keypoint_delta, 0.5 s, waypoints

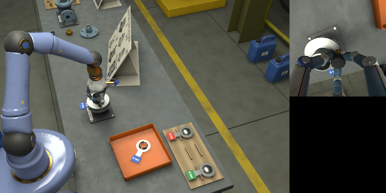R -222 1080 994, -1 100 0, -52 0 -85, 25, tips 0 -19 146, 17 11 146, -19 11 146. Base. Camera 1222, 0 73 68, 100 0 0

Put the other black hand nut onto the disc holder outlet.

R500499500507500513492500488t500492500i507503500m494503500 B500500500
